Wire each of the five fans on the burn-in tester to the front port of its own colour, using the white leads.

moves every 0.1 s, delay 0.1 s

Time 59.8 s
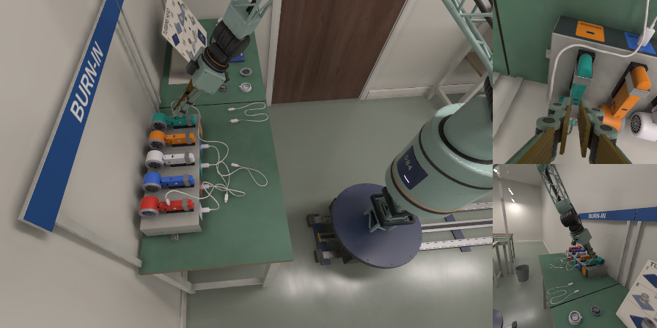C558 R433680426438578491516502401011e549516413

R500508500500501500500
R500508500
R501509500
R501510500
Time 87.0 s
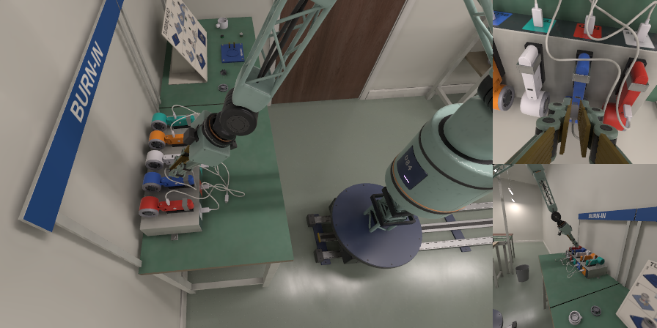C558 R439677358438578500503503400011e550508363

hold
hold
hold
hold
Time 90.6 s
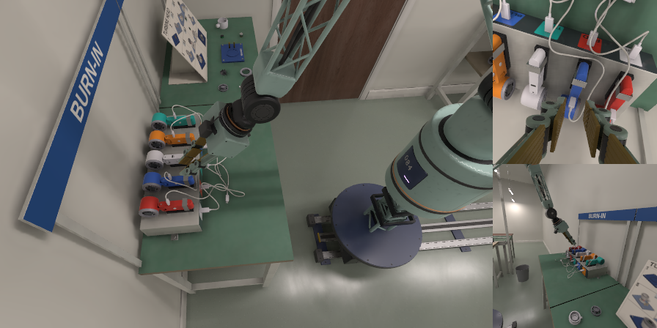C558 R451670358436576493526513404030e557500366

R520499500519460505500
R521499500521455508500
R523500499522451511500
R522506498522450512500
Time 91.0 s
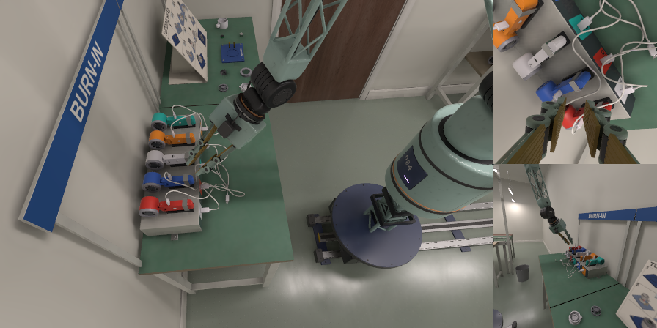C558 R460668358437574478571544445030e560497375

R518512496521450514500
R514518495521449516500
R512522494520449518500
R511523493518451520500
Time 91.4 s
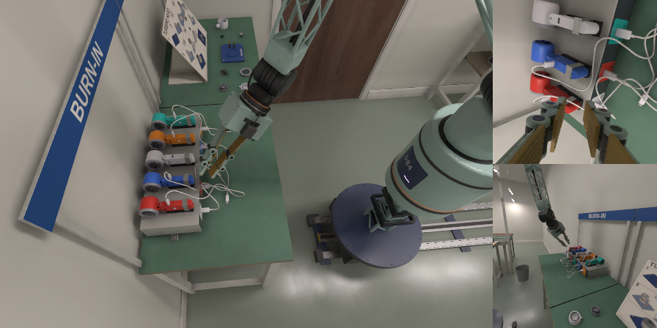C558 R467674356444572459572567520030e556501386

R510523494516452521500
R511523494515451523500
R510524494514451524500
R510524495512451526500
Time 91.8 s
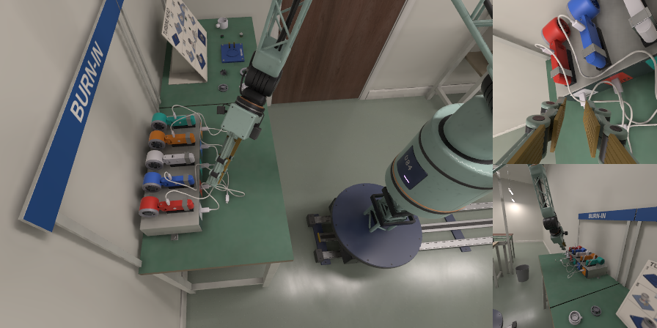C558 R472683353458569441514569571030e548512395

R509525495510451528500
R508525496508452529500
R508525496506453529500
R507524496504454529500
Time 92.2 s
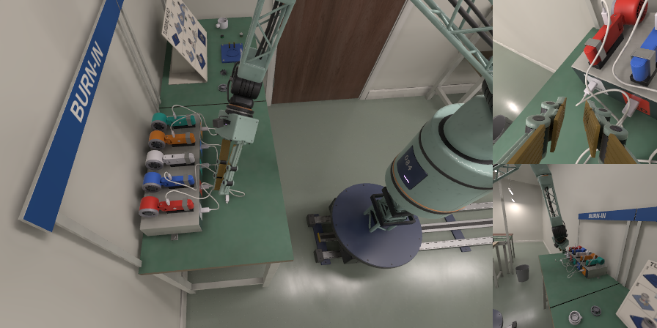C558 R476693351477566428437546562030e538526402

R507523496502458528500
R505518497500468522500
R504512498500479514500
R501505499500490507500
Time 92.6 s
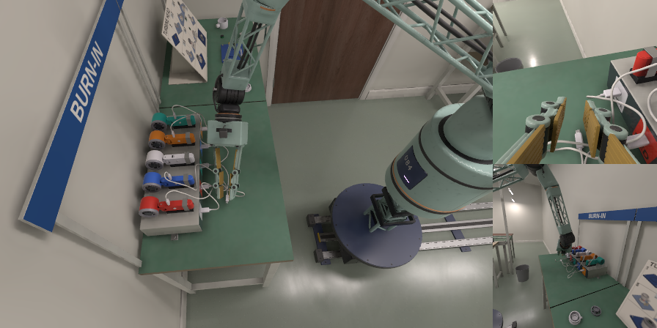C558 R478702350496563422402514517030e530540405

hold
hold
hold
R500509499500497502490
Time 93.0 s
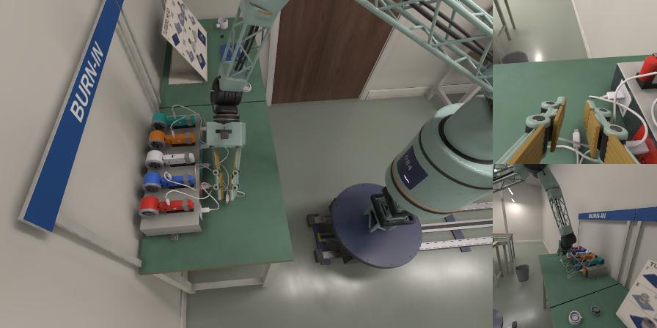C558 R478703350498563422401511511030e529543405

R499518498500494505500
R498523500500494505500
R498521505500495505500
R498516511500497503500
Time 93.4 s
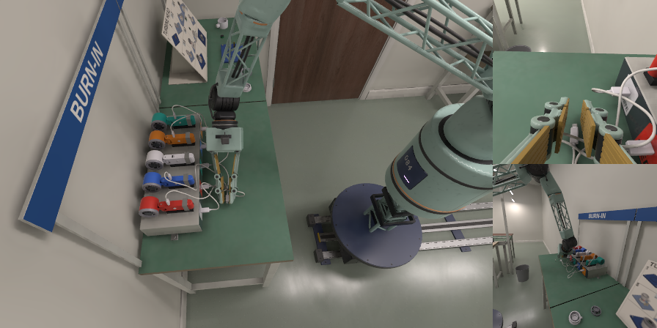C558 R478710350501563422400505503020e526549405

R499512514
R500506514501499502500
R500503512501498503500
R500502507
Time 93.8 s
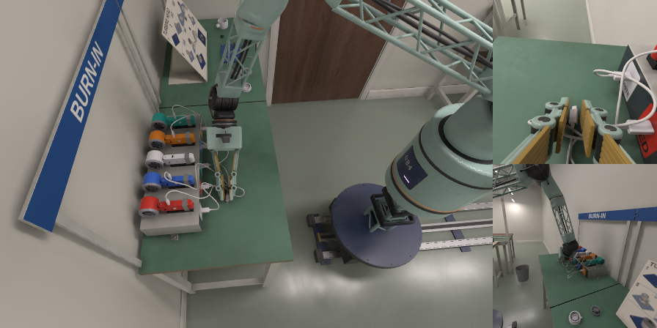C558 R478714355501563422400502500020e525554409

R500501503500500501500
hold
hold
R500500499501500500490
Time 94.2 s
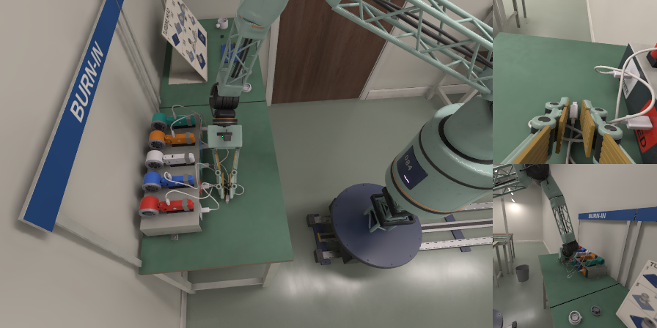C558 R478714357500562422400500499020e525554411

R500500500500500500490
R500500500500500500490
R500501500500500500492
R500500499500500500494
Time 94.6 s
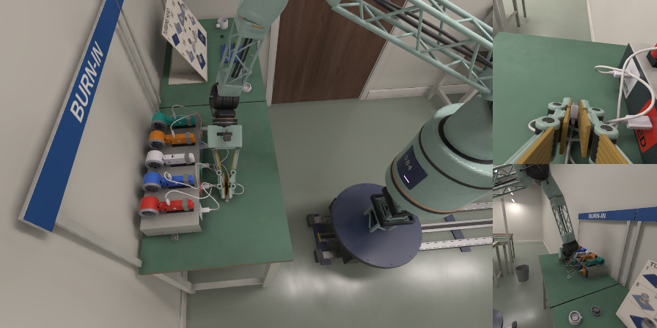C558 R478714357500563422400500499012e525554411

R500500500500500500494
R500500501500500500494
hold
hold
R505499500500501499500
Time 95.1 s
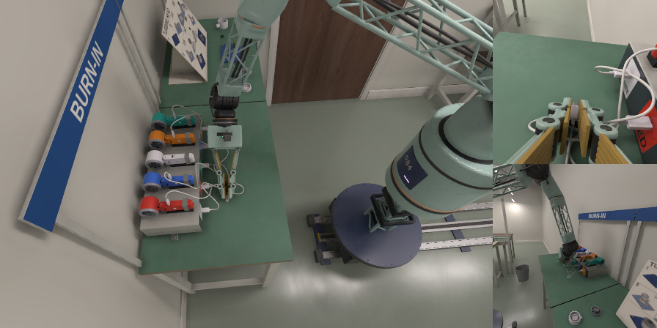C558 R478715357501563422400500499011e525554411

R512498499
R521496499500501499500
R527495499500501498500
R530492500
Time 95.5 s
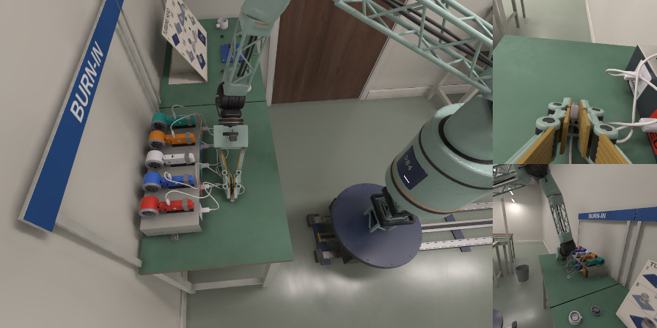C558 R484714356499563422400501501011e526551411

R531490501500500498500
R530488501
R527485502500499497500
R519479503500503494500
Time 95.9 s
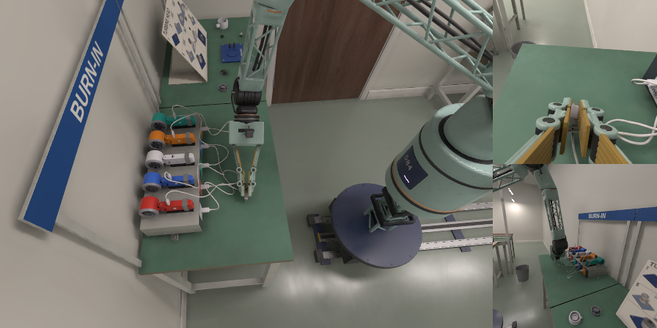C558 R497709356498563422400502504011e530544413

R510473505500509490500
R500469508500521483500
R493467513499533476500
R491466516498540472500
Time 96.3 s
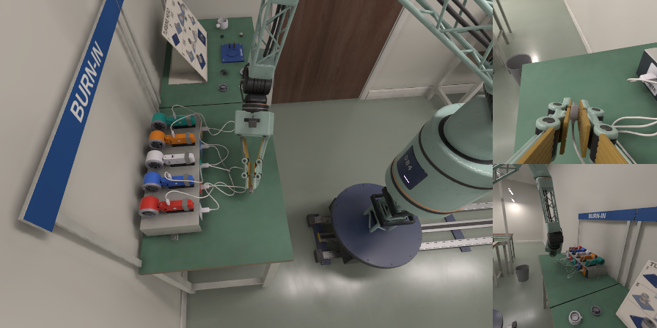C558 R500697359492564424406521527011e537532414

R491469516497541472500
R493476512496533478500
R495484509497523486500
R497493505498511493500
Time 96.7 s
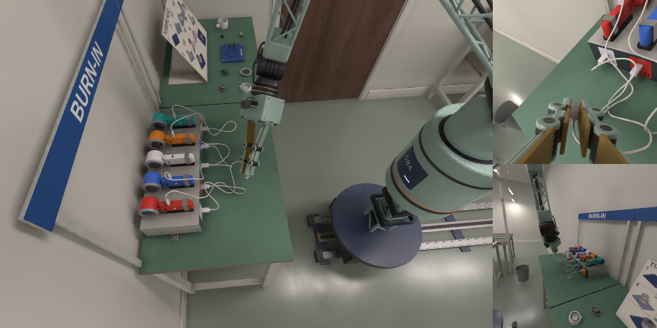C558 R497686365476567429445551567011e548517415

R500498501499503497500
hold
hold
R494498502499508496500
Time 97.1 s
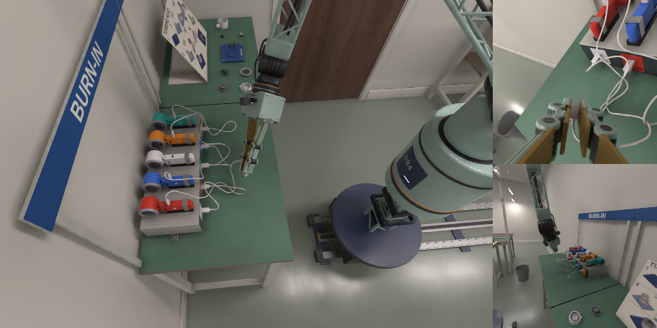C558 R496684366475567430452554569011e550515415

R487496505497517490500
R479493507495528484500
R472491510492536479500
R470489510490541477500
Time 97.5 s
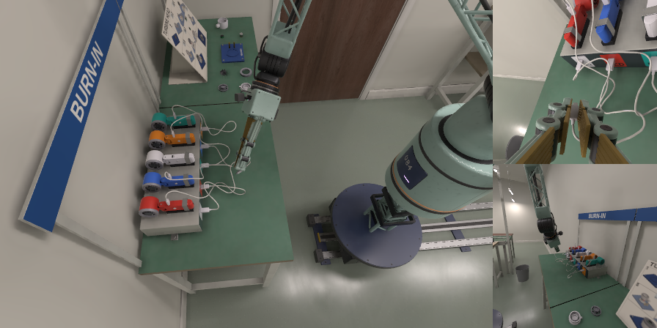C558 R490682368467568435485565575011e551513413

R469489511489543478500
R470489510488543480500
R470489511487542481500
R470489511486542482500
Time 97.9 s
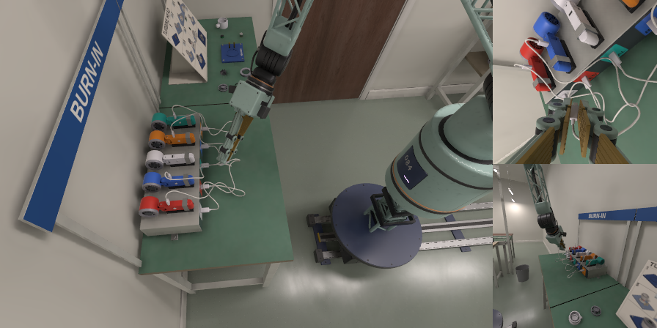C558 R477678373453570447549571550011e554508408

R470490510485542483500
R470490510485542484500
R469492509483543485500
R468496507482545486500
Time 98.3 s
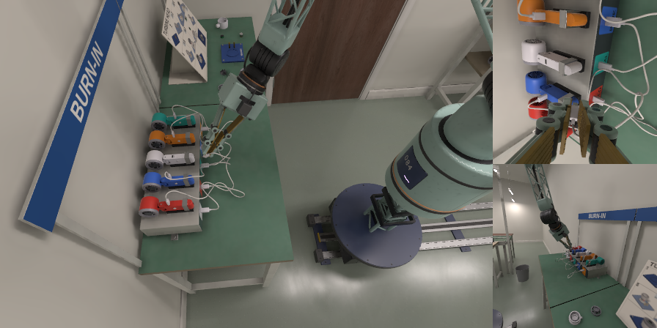C558 R464674378444573461581558492011e556504401

R465499505480547487500
R463501503479549488500
R462503502478550489500
R464504501478550491500
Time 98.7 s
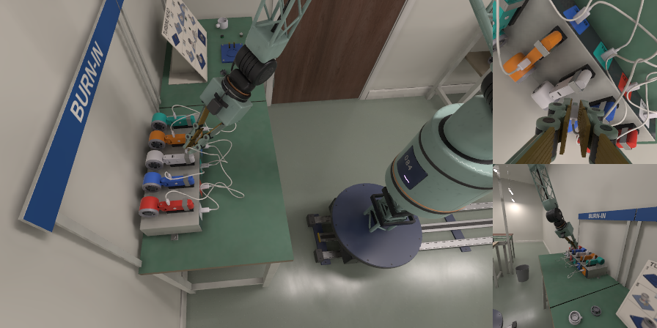C558 R449674380439576478561528426011e554504392

R468505501481544494500
R477508501486533497500
R486509500492520499500
R494508500
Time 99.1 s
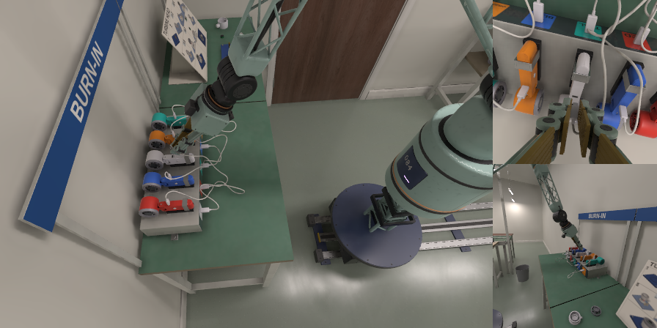C558 R438677380438578494511501401011e549508383

R499504500
R500502500500500500500
hold
hold
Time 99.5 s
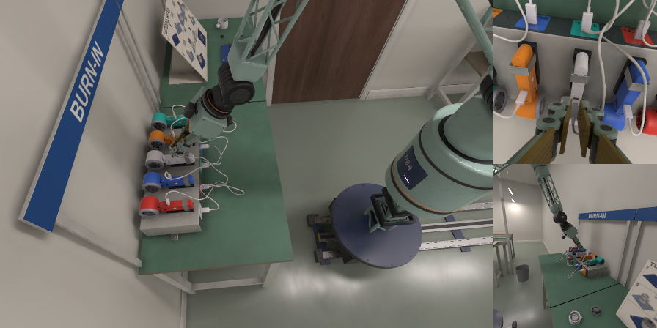C558 R437679380437578495508500400011e547510381

hold
R500502500501501498500
R499504499502501497500
R499506499
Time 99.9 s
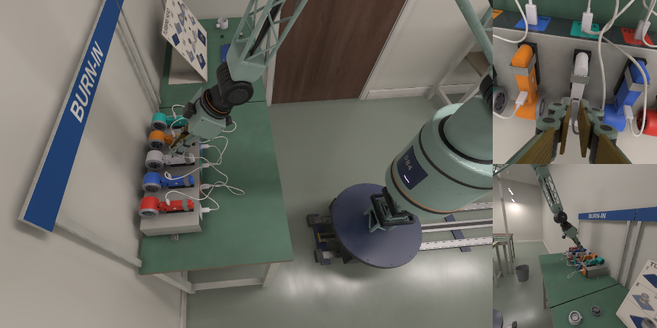C558 R437679380439579496507501400011e547510381

R500507500
R501509501
R501509500
R501509500500500499500
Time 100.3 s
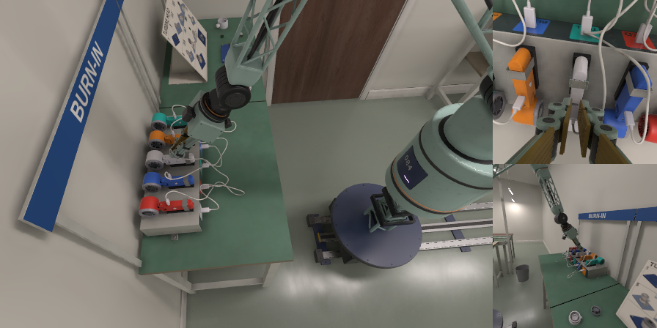C558 R436682380439579497507502400011e546512380

R501510500
hold
hold
R500503500
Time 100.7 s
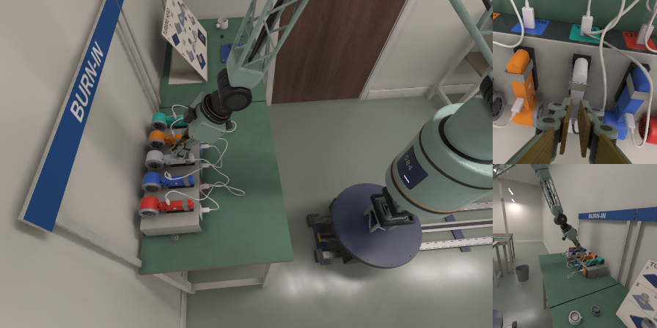C558 R436683380438579497507501400011e545513380

R499500500
R499499500
R500499500500500501513
hold
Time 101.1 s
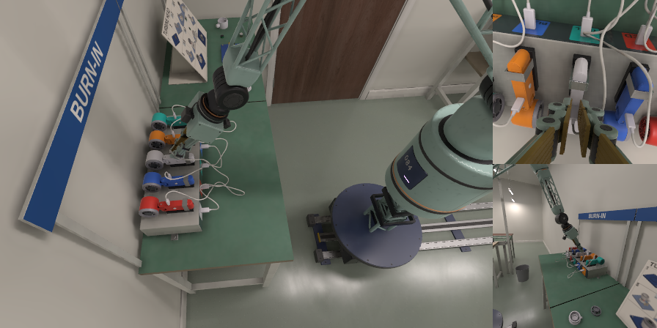C558 R436683380441580498507502400011e545513380

R500498500500500500500
hold
hold
hold
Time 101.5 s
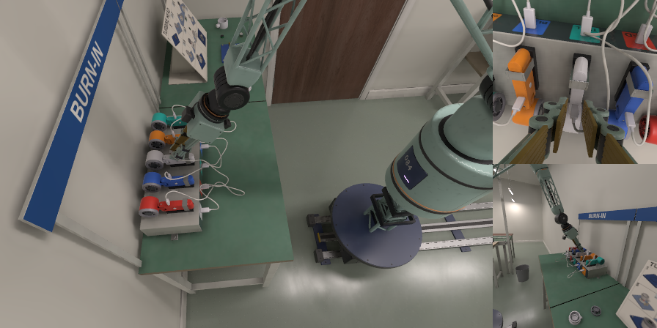C558 R436682380440580498507502400024e546512380

R504495500
R509488500
R517478501
R523474502500500500536
R530473503
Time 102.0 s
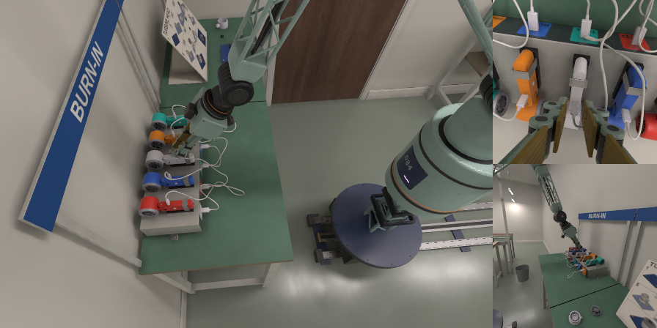C558 R440678380440580498507502400025e550508380

R536478503
R541485502
R545489503
R546490503
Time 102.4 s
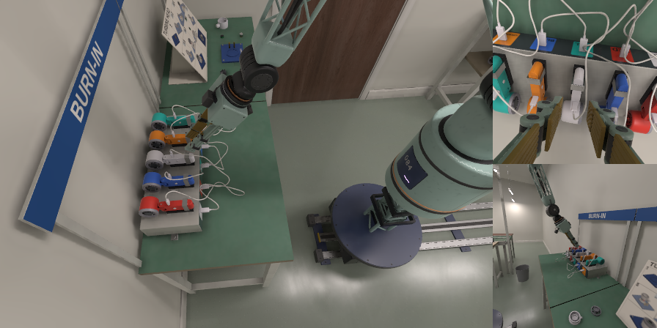C558 R455668382439579498506502400047e561496381

R544491503
R534494502
R522497502
R511499501
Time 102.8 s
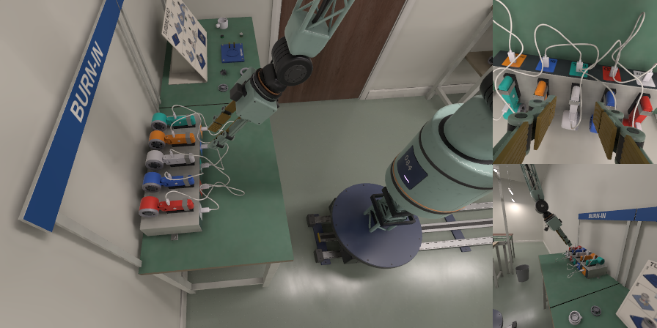C558 R473664383439579498507502400060e570488382

hold
hold
hold
hold
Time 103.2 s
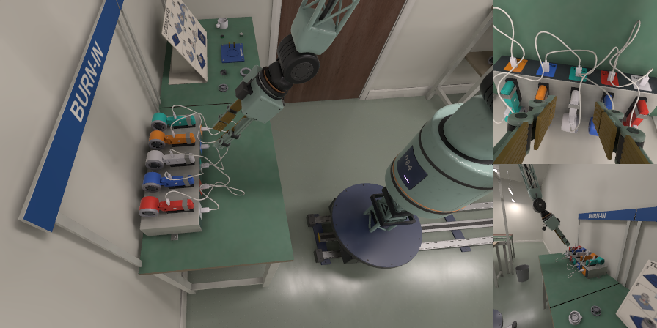C558 R475663383440580498507502400060e572487382

hold
hold
hold
hold
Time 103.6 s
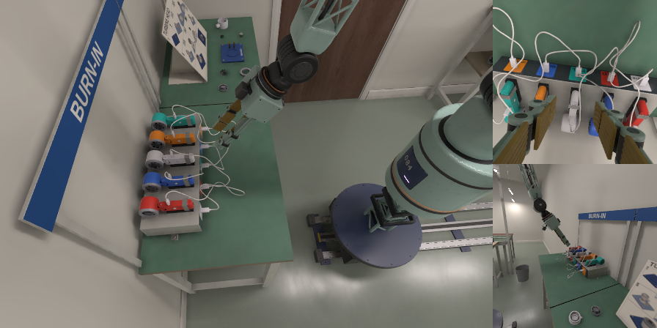C558 R475663383440580498507502400060e572487382

hold
hold
hold
hold
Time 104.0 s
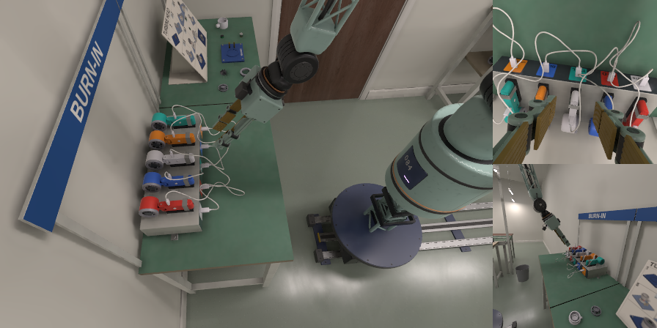C558 R475663383440580498507502400060e572487382

done
